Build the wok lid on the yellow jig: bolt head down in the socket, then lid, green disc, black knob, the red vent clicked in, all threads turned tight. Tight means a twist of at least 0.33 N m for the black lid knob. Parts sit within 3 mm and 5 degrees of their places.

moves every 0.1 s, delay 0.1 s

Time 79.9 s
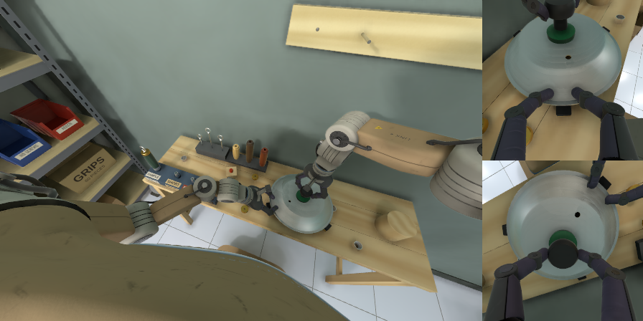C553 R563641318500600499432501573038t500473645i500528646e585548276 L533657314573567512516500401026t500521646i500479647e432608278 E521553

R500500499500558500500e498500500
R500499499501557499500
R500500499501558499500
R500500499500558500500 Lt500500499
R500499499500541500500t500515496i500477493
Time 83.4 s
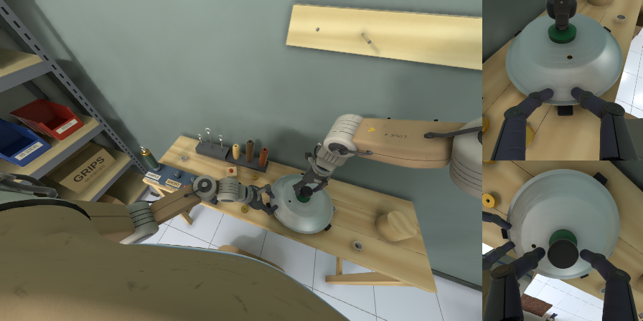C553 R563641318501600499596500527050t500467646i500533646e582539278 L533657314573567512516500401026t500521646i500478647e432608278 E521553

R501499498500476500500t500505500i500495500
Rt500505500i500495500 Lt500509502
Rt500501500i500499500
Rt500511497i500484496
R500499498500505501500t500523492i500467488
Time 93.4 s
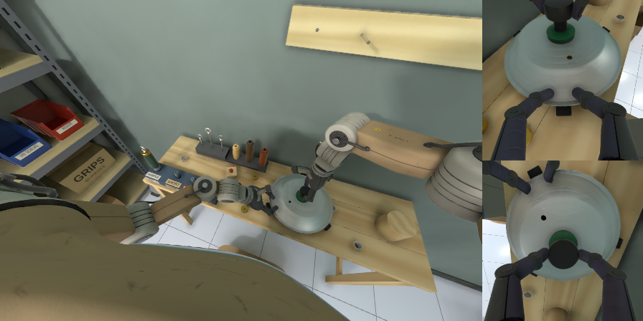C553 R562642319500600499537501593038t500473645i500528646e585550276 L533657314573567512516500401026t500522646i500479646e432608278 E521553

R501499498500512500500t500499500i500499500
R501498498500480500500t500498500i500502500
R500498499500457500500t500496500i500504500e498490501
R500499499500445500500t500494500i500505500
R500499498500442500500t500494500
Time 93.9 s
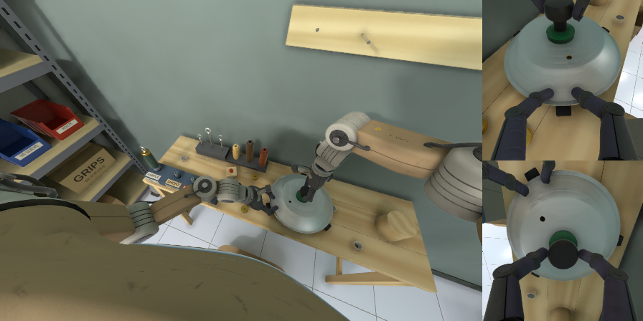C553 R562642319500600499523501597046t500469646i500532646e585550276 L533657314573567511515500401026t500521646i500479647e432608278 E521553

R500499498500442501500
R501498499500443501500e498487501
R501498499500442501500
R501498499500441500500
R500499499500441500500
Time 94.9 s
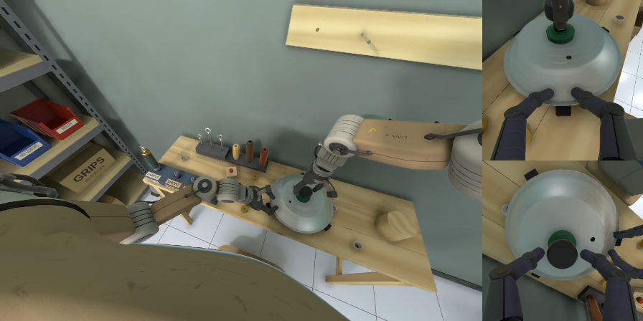C553 R562641319500600499404500471054t500464645i500535646e583540278 L533657314574567511515500401025t500521646i500479646e432608278 E521553

R500499499500442500500 Lt500501500i500500501
R501499498500442500500e499502501
R500499498500441500500e500503499
R500499498500441500500
R500499499500442501500e499501500
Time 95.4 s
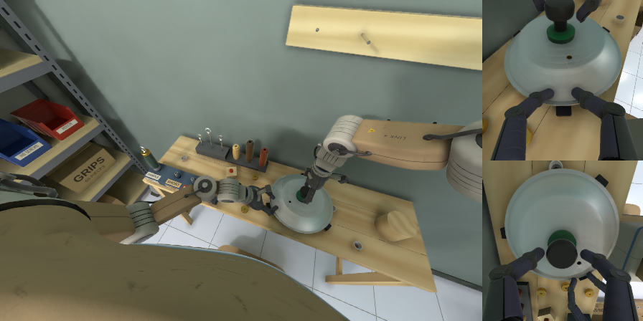C553 R563642318500600499467500406054t500464645i500535646e583541278 L533657314574567511516500401026t500522646i500479646e432608278 E521553

R500498499500442501500e500501500
R501499498500441500500e500503500
R500498499500441500500e498501500
R500499499500443501500e499501500 Li500499500
R501499499500442501500e500502500
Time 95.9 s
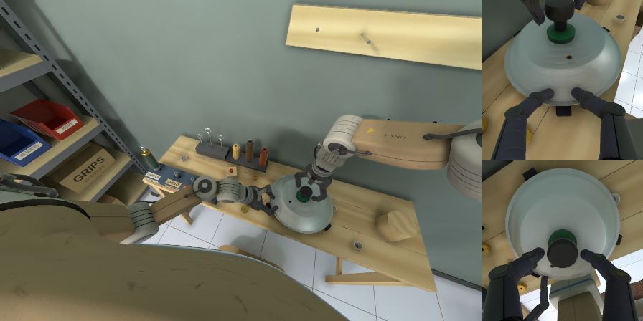C553 R562641318500600499573499431054t500464645i500535646e583540278 L533657314573567511516500401026t500522646i500479647e432608278 E521553

R501499498500442500500
R500499498500442500500e497498500
R500498499500442500500t500504500i500495500
R500498499500443501500 Lt500501501
R501498499500455501500t500504500
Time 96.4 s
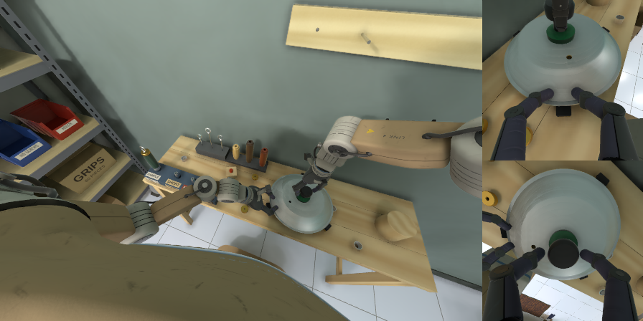C553 R562642318501600499598500519053t500465646i500534646e582539278 L533657314573567511516500401026t500521646i500479646e432608278 E521553

R501499498500477500500t500504500i500495500
R500499499500493500500t500504500i500501500
Rt500504500i500501500
Rt500504500i500492499
R500499499500504500500t500514496i500473492
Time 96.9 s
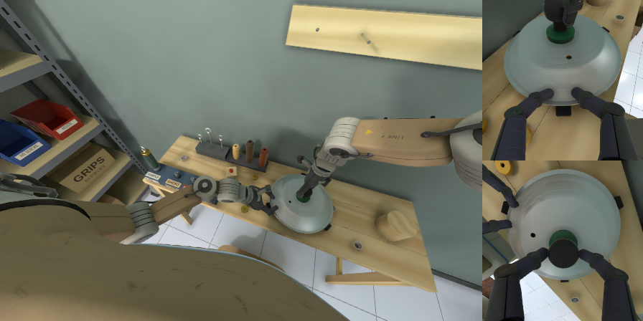C553 R562642318500600499582500557044t500471646i500532647e580536278 L533657314574567511515500401026t500521646i500479646e432608278 E521553

R501500499500511500500t500524491i500459483
R500500499500523500500t500529488i500457479
R500500498501540500500t500530487i500457479
R500500498501552500500
R501499498500556500500t500529488
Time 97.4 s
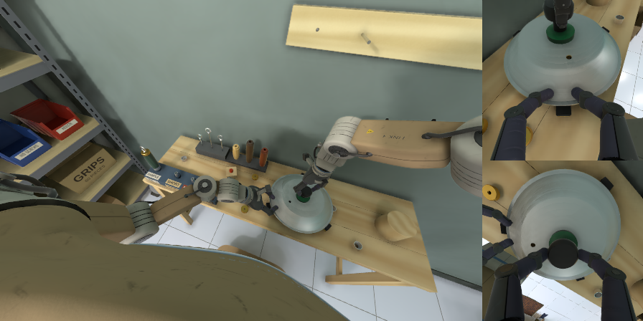C553 R562642318500600500599500517039t500473645i500528646e582539278 L533657314574567511515500401026t500521646i500479646e432608278 E521553

R501499499500558500500 Li500500501
R501499499500559499500
R501499499500559499500
R501500498500558500500 Lt500501501
R501499498500559500500
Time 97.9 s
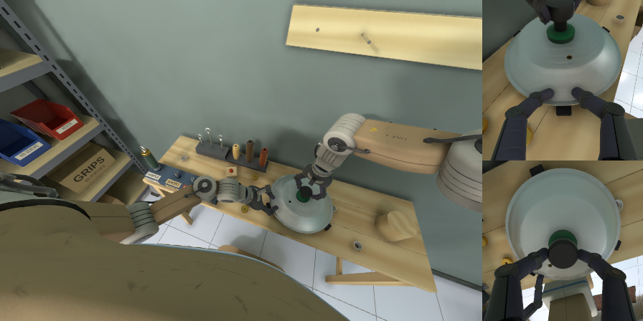C553 R562642319500600499573499431038t500473645i500528646e584545277 L533657314573567511516500401026t500522646i500479647e432608278 E521553

R501499498500558499500
R500500498500557499500e498508499
R500500498500557500500e498503501 Lt500501500i500499500
R501499498500557500500
R501499498500557500500e498501501
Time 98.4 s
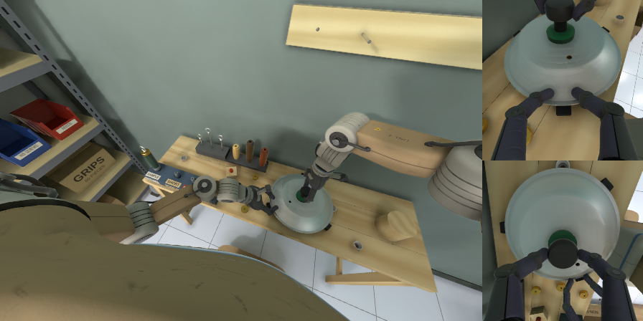C553 R563642319500600500466500406038t500473645i500528646e585549276 L533656314573567511515500401026t500522646i500479647e432608278 E521553

R500500498500558500500e497499502
R500500498500558499500e496499501
R500499498500559499500e497501500
R500499498500559500500e498501501
R500500498500559500500e498501500
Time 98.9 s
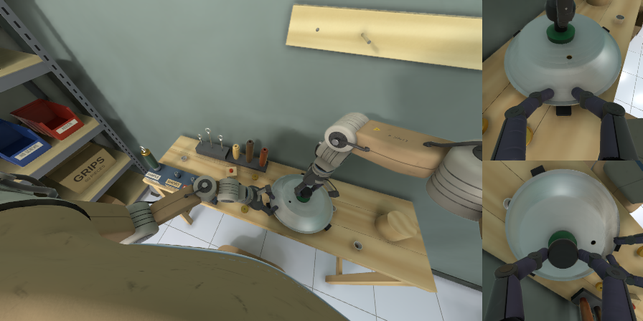C553 R563642318501600499402501481038t500473645i500528646e585550276 L533657314573567511516500401026t500522646i500479647e432608278 E521553

R500500498500559500500e498500500
R500499498500558500500
R500499498500559500500e499502500 Li500498500
R500500499500558499500e497499500
R500500499500557499500e497498500
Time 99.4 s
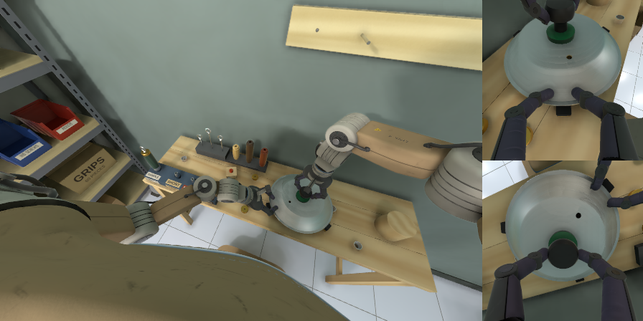C553 R563642318500600499435501576038t500473645i500528646e585550276 L533657314573567511515500401026t500521646i500479646e432608278 E521553

R500499498500558500500e500501499
R500500498501558500500e500502500 Li500499501
R500500499500558499500
R500499499500558499500 Li500500501
R500499499500546500500t500518494i500472490
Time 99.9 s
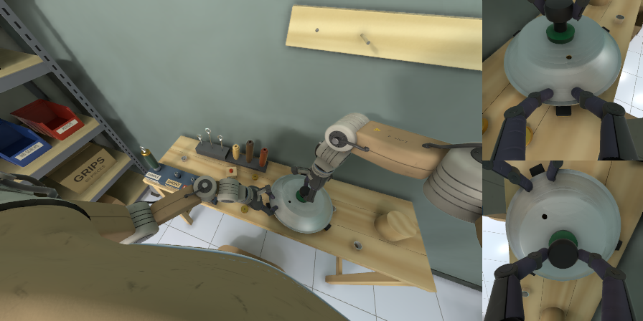C553 R563642319501600499534501594038t500473645i500528646e585551276 L533657314573567511516500401026t500521646i500478647e432608278 E521553

R500499499500517500500t500503499i500495499
R500498499500487500500t500498500i500501500 Lt500501501
R500498499500463500500t500497500i500504500e499491501
R500499498500451501500t500495500i500505500
R501499498500446501500t500494500i500505500
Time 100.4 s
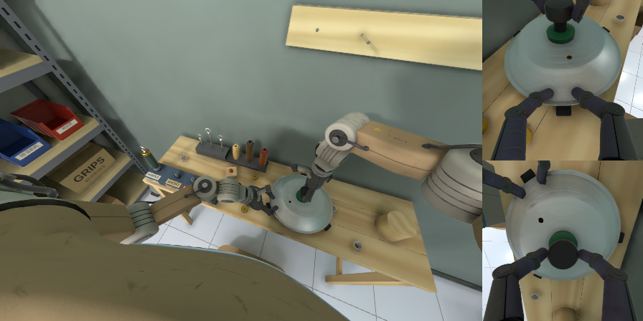C553 R562642319501600499528501596045t500469645i500531646e585551276 L533657314573567511516500401026t500522646i500479647e432608278 E521553

R501498499500445501500
R500498499500445500500t500498501
R500498499500446500500e495488503
R501499498500446501500
R501499499500446501500
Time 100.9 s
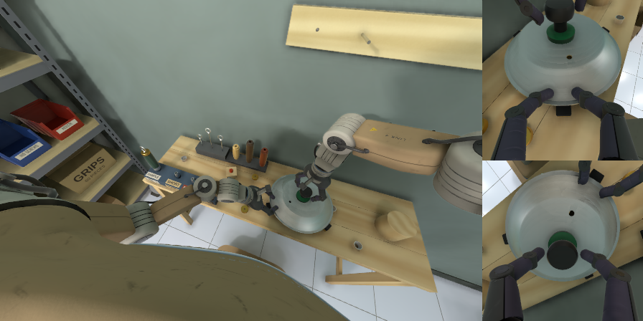C553 R562642319501600499436501577054t500464646i500535646e584546277 L533657314574567511515500401026t500522646i500479647e432608278 E521553

R501499499500445500500
R500498498500445500500t500505500i500495501
R500498498500446501500 Lt500501500i500500499
R501499498500454501500t500505500i500495500e499499501
R501499499500474500500t500505500i500494500
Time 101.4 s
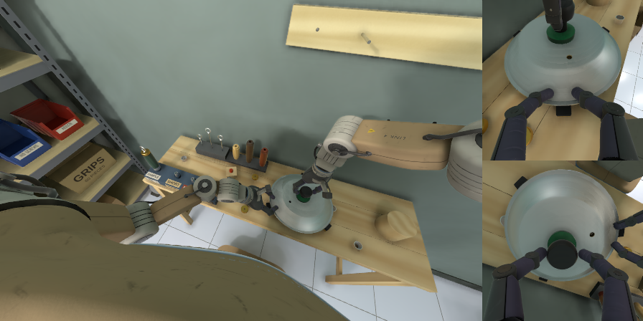C553 R563642318500600499400500491046t500468646i500531647e583541278 L533657314574567511515500401026t500522646i500479647e432608278 E521553

Rt500501500i500494500
Rt500501500i500499500 Li500500501
Rt500510497i500486496
R500499499500504500500t500523492i500470488
R500500499500511500500t500532487i500457479
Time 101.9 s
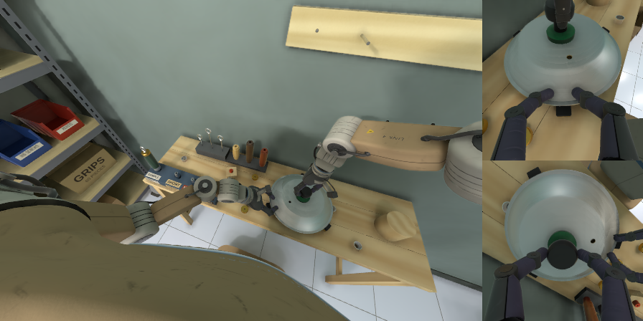C553 R563642318500600499403500476041t500470646i500528647e583541278 L533657314574567511515500401026t500522646i500479646e432608278 E521553

R500499499501522500500
R500499499501535500500i500458479 Lt500500501
R500499499500546500500
R500499499500549500500
R500499499500549500500
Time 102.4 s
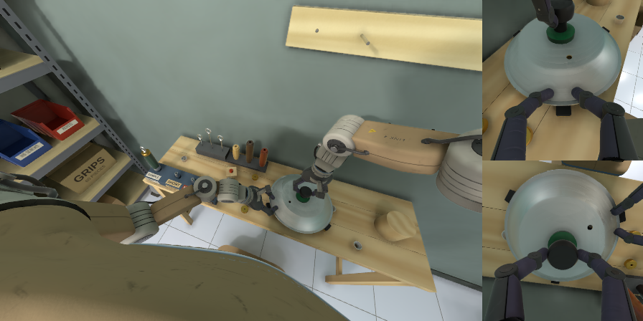C553 R562643319500600499406500533038t500472645i500527646e584545277 L533657314573567511516500401026t500521646i500479647e432608278 E521553

R500499499500549500500
R501499499500551499500
R501499499500551499500
R501499498500550500500e500503501
R501499498501550500500
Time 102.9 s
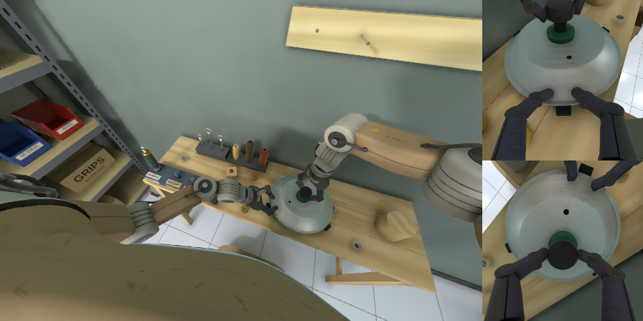C553 R563643319500600499466501594038t500472645i500527646e584551276 L533657314573567511515500401026t500521646i500479647e432608278 E521553

R501499498500551499500e498499501 Lt500501500i500500499
R501499499500552500500
R501499499500547500500
R500498498500490500500 L500499499
hold
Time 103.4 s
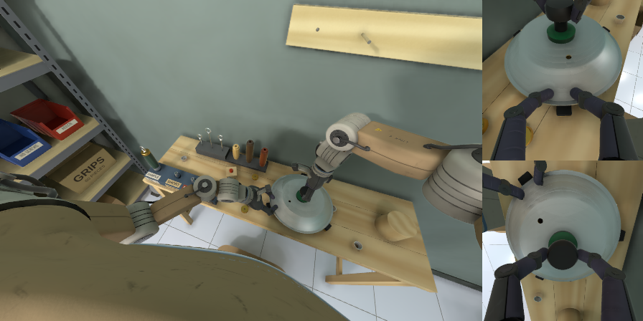C553 R562642318500600499542501591038t500472645i500527646e585551276 L533657314573567511516500401024t500519645i500479646e432608278 E521553

Lt500503501
L501498498
Li500500501
Rt500522493i500469488 L500498499t500499500
Rt500507499i500490498 L499496499t500499500
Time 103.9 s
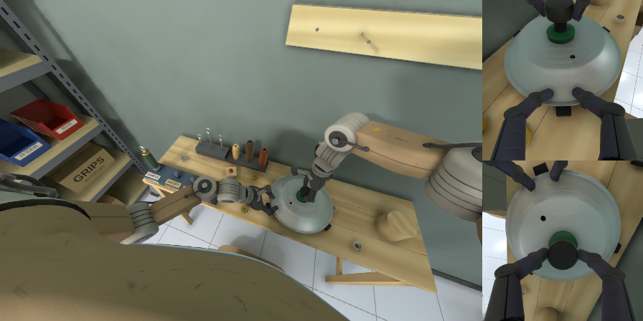C553 R562642318500600499519501598038t500472645i500527646e585550276 L533657313573567511516500401027t500522646i500479646e431608278 E521553

Rt500499500i500501500 L499493499
R500499498t500497500i500503500 L500492499
Rt500495500i500505500 L500492499
Rt500491500i500508500
Rt500493500 L500497499
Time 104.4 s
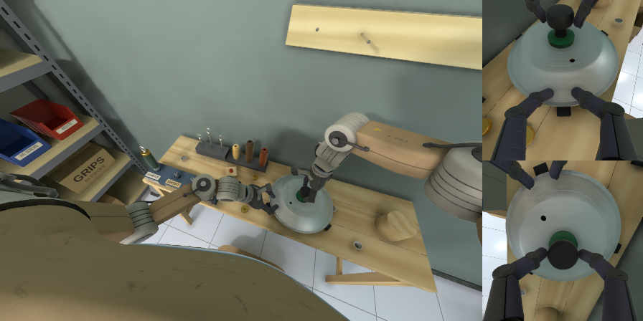C553 R562642318500600499518501598047t500468646i500532646e585550276 L533654314573567512516500401026t500521646i500479647e431608278 E521553

Rt500496500i500504500
hold
L500499499
hold
hold
L501499499
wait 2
R500497499
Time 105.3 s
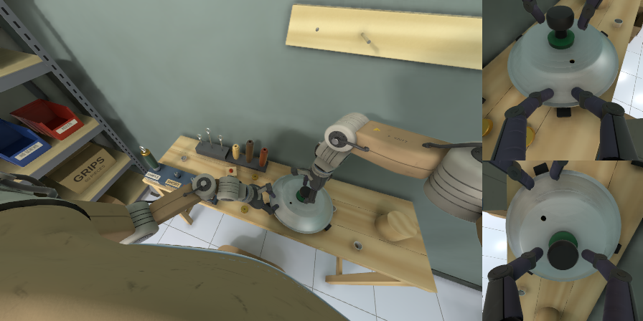C553 R562642318500600499518501598058t500462646i500537646e585550276 L533654314573567512516500401026t500521646i500479647e431608278 E521553

R500493499 L500494499
R501488498e502491501 L498488500t500501500
R503485498502500502500e511488500 L493485504500498500500
R504484498503500504500 L486487510499494501500
R508486498506500508500 L475492520499490502500
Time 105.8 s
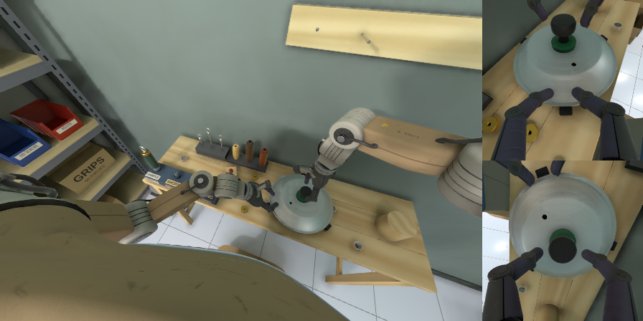C553 R563638318499600501518500598058t500462646i500537646e587547276 L531650315573567513518500402027t500522646i500479647e430607278 E521553

R511488498509500512500 L466496528499486502500
R513489497511500514500 L460498533499484502500
R513489498511500515500 L459498533499483503500
R513489498511500515500 L459498534499483503500
R514489498512500516500 L457499535499483503500e483495504
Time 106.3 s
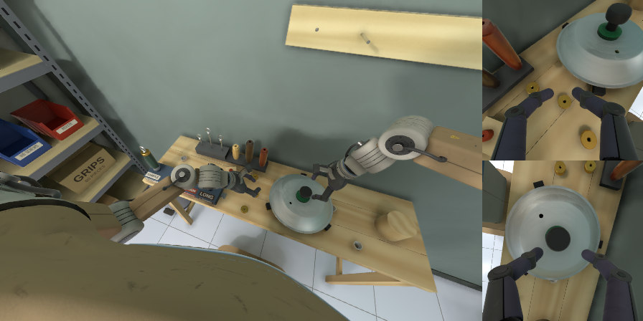C553 R568632319477596517520487597058t500462646i500537646e609547265 L512648331564571529543499410027t500522646i500479647e421607278 E521553

R514490498512500515500 L458499534499483503500e485495506
R514490499512500515500 L459499534499483503500
R512490499511500514500 L463499531499485502500
R510492499509500512500 L468498527499487502500
R507494499507500508500 L476498519499490502500
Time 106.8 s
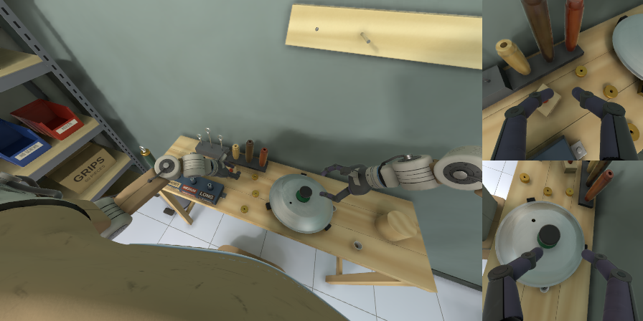C553 R574627319455582536525473593058t500462646i500537646e625552246 L491648349551574544567499425027t500522646i500479647e413604279 E521553

R504496499504500505500 L485499511500494501500
R502497499 L492499505500497501500
hold
hold
hold
hold
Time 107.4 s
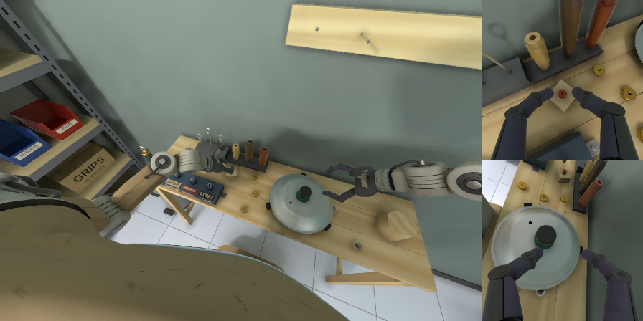C553 R576625319450577540527470592058t500462646i500537646e628554241 L486648354546575547572500431027t500522646i500479647e412603280 E521553

hold
R498499499
hold
R498499499
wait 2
L501504501
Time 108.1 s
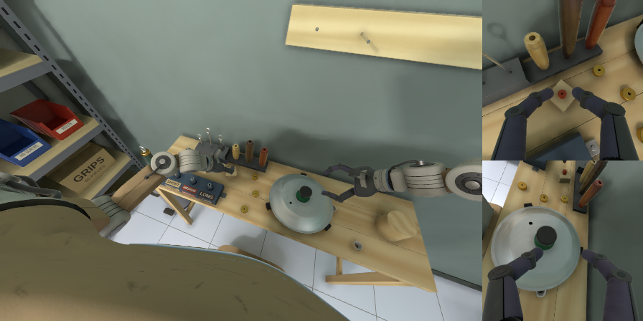C553 R575626319450577540527470592058t500462646i500537646e628554241 L486648354546575547572500431027t500522646i500479647e412603280 E521553

L502511502
L502518503
L502523503501499500500
L501520502
L500513501
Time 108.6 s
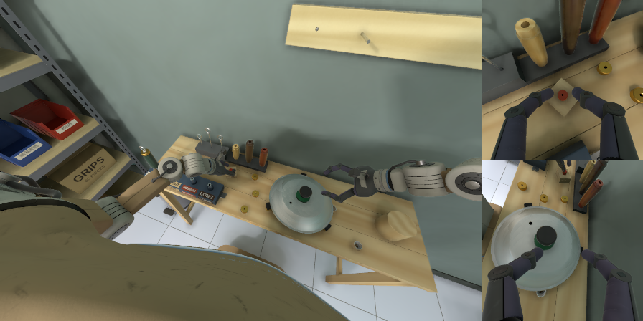C553 R575626319450577540527470592058t500462646i500537646e628554241 L487657356545575548573500431027t500522646i500479647e414604280 E521553

L500508500
L500507499
L499504499
hold
hold
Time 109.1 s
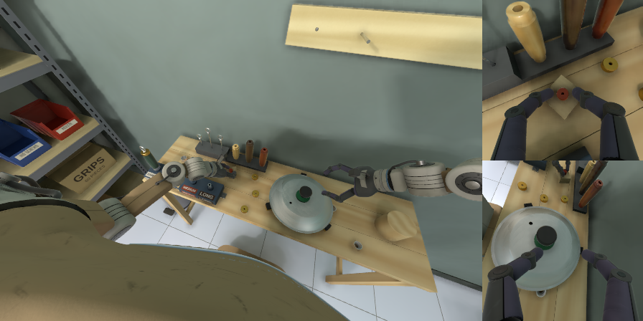C553 R575626319450577540527470592058t500462646i500537646e628554241 L487661356545575548573500431027t500522646i500479647e416605279 E521553

Li500499500
L499499499t500495500i500506500
hold
Lt500494500
Lt500494500i500506500
Lt500494500i500507500
Lt500499499i500503499
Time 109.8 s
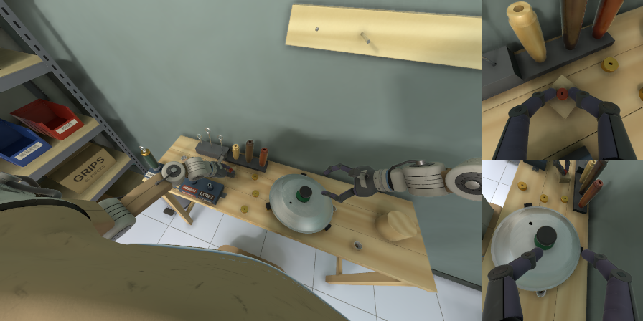C553 R575626319450577540527470592058t500462646i500537646e628554241 L487661356545575548573500432016t500516647i500483648e416605279 E521553

Lt500496498i500508497
Lt500493496i500513494
Lt500491496i500515494
Li500514494
Lt500494498i500510496
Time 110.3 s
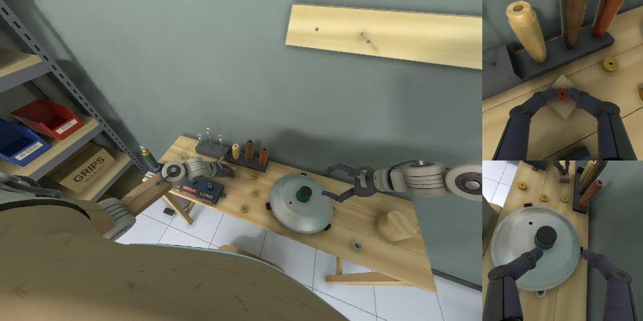C553 R575626319450577540527470592058t500462646i500537646e628554241 L487661356545575548573500431014t500515646i500485647e416605279 E521553

Lt500496499i500507498
hold
L500498499
L500493499
L500487499
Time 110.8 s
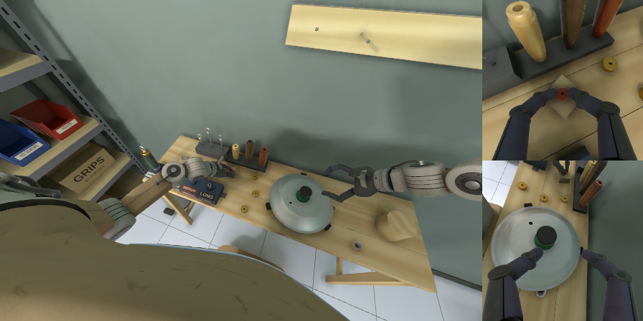C553 R575626319450577540527470592058t500462646i500537646e628554241 L487661356545575548573500431014t500516646i500485647e416605279 E521553

L502482497500502500500e497497506
L507480493500504500500e498497507
L519483484500508500500e504499505
L530489475500512500500e510501504
L538492469500516499500
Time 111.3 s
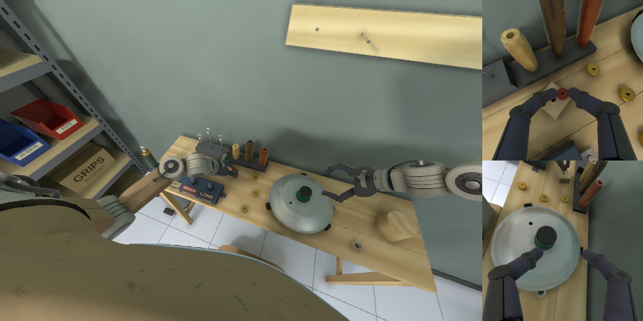C553 R575626319450577540527470592058t500462646i500537646e628554241 L493653351549575544567500426014t500516646i500485647e415604280 E521553

L541492466500518499500
L542491465500519500500
L541491466500518500500i500508497
L542491465500518500500i500507498
L542492465499518500500
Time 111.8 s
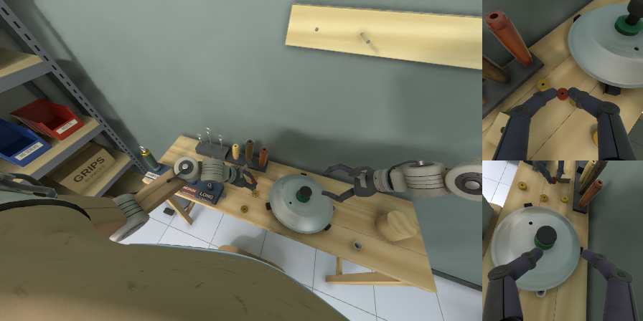C553 R575626319450577540527470592058t500462646i500537646e628554241 L514649333560575527541501409014t500516646i500485647e424605282 E521553

L543491465499519500500
L541491466500518500500i500508497
L538491469500516500500i500507497e529494512
L532493473500514499500
L522495481500511499500t500495498i500508497
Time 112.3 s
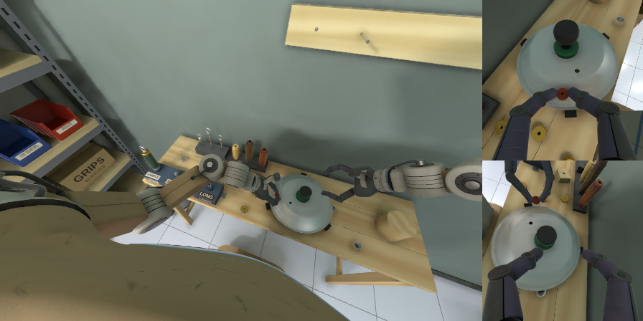C553 R575626319450577540527470592058t500462646i500537646e628554241 L536645316565575508511501401014t500516646i500485647e438604287 E521553

L513496488500507500500i500507498
L506497494
Lt500496499
hold
hold
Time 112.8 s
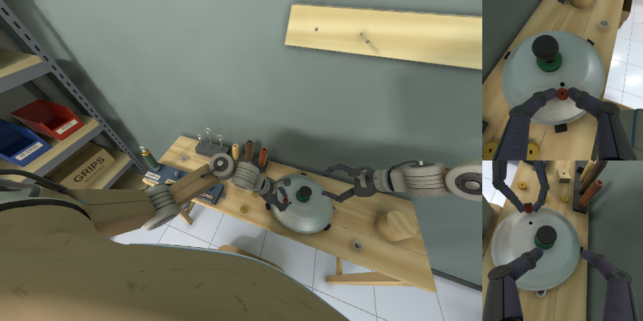C553 R575626319450577540527470592058t500462646i500537646e627554241 L541644311566575502502501400015t500516646i500484647e444603288 E521553

hold
L498498499
L497498500
hold
hold
hold
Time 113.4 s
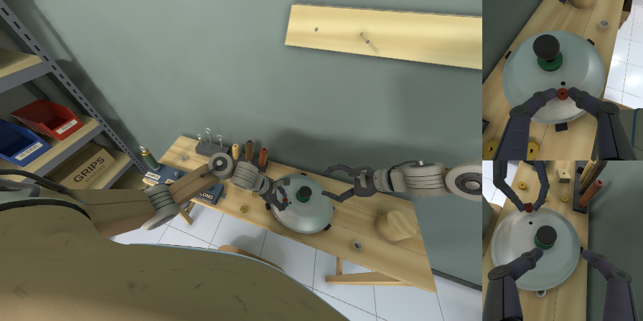C553 R575626319450577540527470592058t500462646i500537646e628554241 L541644312566575502502501400015t500516646i500485647e444603288 E521553

L504501499
L510503499
L515504500
L515505500
L509506499
L503506499
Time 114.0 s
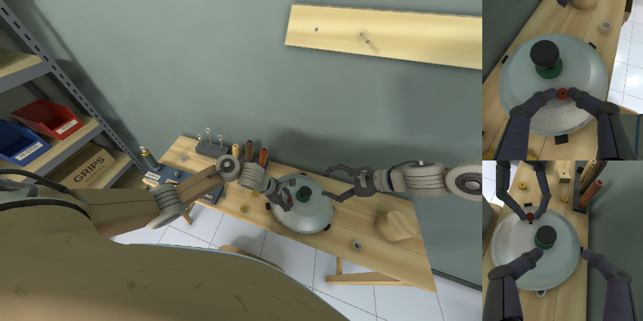C553 R575626319450577540527470592058t500462646i500537646e627554241 L546647312566575502502500400015t500516646i500485647e448602289 E521553

L500506500500500499500
L499506500
hold
L498500499t500495498i500507497
Lt500494498i500508497
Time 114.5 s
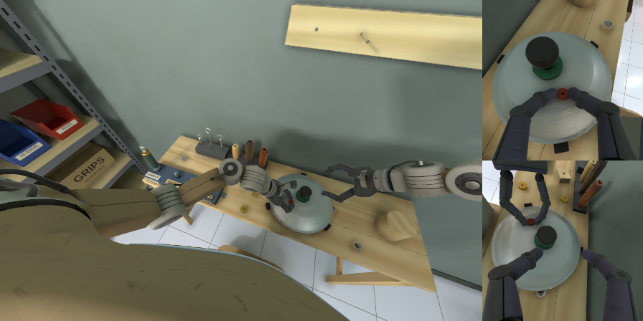C553 R575626319450577540527470592058t500462646i500537646e628554241 L548650312566575502502500400014t500516646i500485647e449602288 E521553

Lt500493497i500510496
Lt500495498i500508497
Lt500498499i500503499
Lt500501500i500499500
Lt500503500i500497500
R499498499 Lt500505500i500495500
Lt500506500i500494500
Lt500506500
Lt500505501i500496500
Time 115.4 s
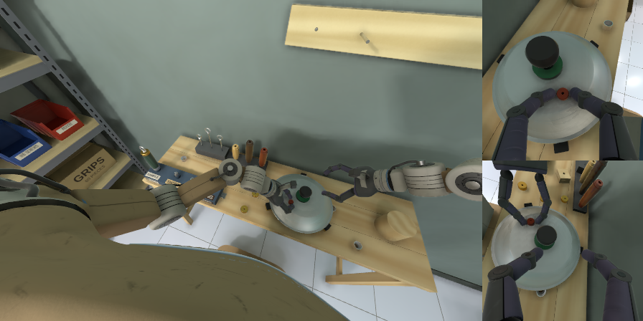C553 R575626319450577540527470592058t500462646i500537646e628554241 L548650312566575502502500400022t500520646i500481647e449602288 E521553

Li500497500
hold
Lt500501500i500501500
Lt500496499i500507498
Lt500493498i500512497
Lt500490497i500515495
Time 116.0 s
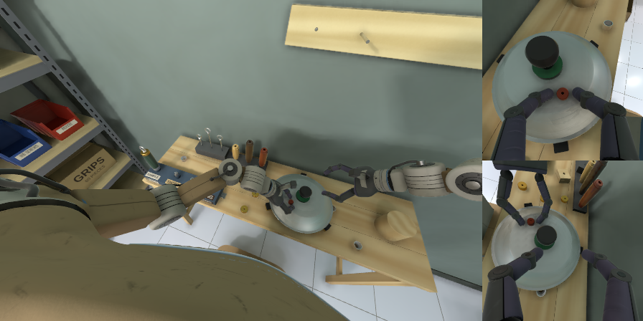C553 R575626319450577540527470592058t500462646i500537646e628554241 L548650312566575502502500400024t500521645i500480646e449602288 E521553

L498495500500500500500t500502501i500496501
L498491500t500505502i500492502
L498492499t500506502i500491503
Lt500502500i500496501
Li500499500
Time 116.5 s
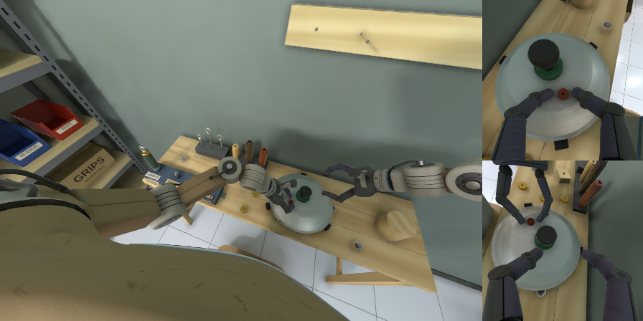C553 R575626319450577540527470592058t500462646i500537646e628554241 L547648312566575502502500400028t500522646i500478647e449602288 E521553

Lt500499500i500501500
L498497500i500501500
L498495499
L498494499
L498494499
L498496500
L498498500
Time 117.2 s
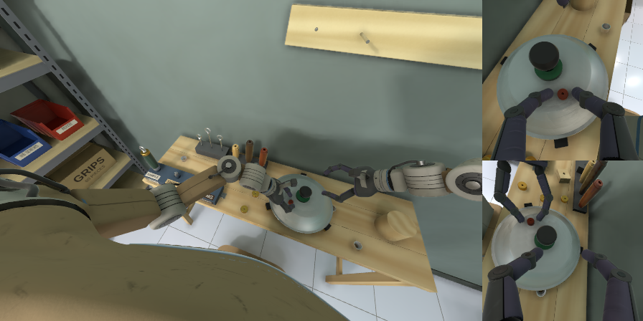C553 R575626319450577540527470592058t500462646i500537646e628554241 L547646312566575502502500400027t500522646i500478647e449602288 E521553

hold
Lt500495500i500505500
hold
Lt500495500i500505500
Lt500495500i500505500
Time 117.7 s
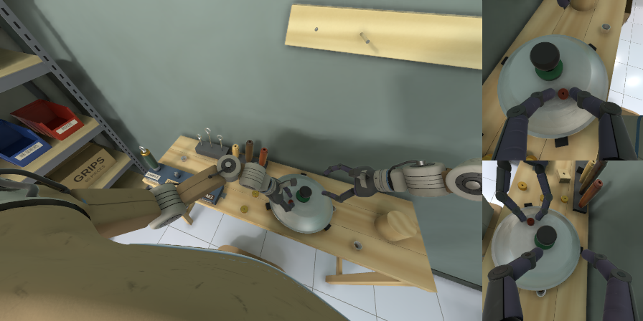C553 R575626319450577540527470592058t500462646i500537646e628554241 L547646312566575502502500400019t500517646i500482647e449602288 E521553

Lt500495500i500505500
Lt500495500i500505500
Lt500498499i500502499
Lt500491497i500513495
Lt500495500i500505500
